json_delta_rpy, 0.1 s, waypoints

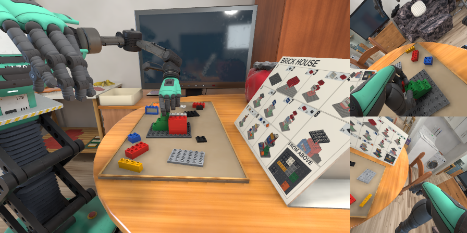R 497 -117 241, 0 0 -100, 100 -1 0, 96, tips 15 -12 123, 21 106 124, 4 107 126, -13 107 122, -28 104 102. L 486 247 71, -2 -2 -100, -34 94 -1, 8, tips 18 -31 106, 18 -62 108, 6 -45 63, -10 -43 56, -22 -41 51. Base. Camera 778 -289 287, -40 85 -34, 91 42 -3

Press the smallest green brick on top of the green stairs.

{"right": {"position": {"x": 0.3, "y": -0.4, "z": -1.0}, "rotation": {"roll": -0.1, "pitch": 0.1, "yaw": 0.1}, "thumb": {"thumb_x": -0.1, "thumb_y": 0.0, "thumb_z": 0.0}, "middle": {"middle_x": 0.0, "middle_y": -0.2, "middle_z": 0.0}, "ring": {"ring_x": 0.0, "ring_y": -0.1, "ring_z": 0.0}}, "left": {"position": {"x": 1.0, "y": 0.8, "z": -14.0}, "rotation": {"roll": 0.9, "pitch": 0.7, "yaw": 0.0}, "grip": 0.00, "thumb": {"thumb_x": 0.4, "thumb_y": -4.8, "thumb_z": -2.3}, "index": {"index_x": 1.0, "index_y": 5.7, "index_z": -2.5}, "middle": {"middle_x": 0.0, "middle_y": 0.0, "middle_z": -0.1}, "ring": {"ring_x": -0.1, "ring_y": -0.3, "ring_z": -0.2}, "little": {"little_x": 0.7, "little_y": 0.9, "little_z": 0.8}}, "base": {"forward": 0.0, "left": 0.4, "turn_left": 0.0}}
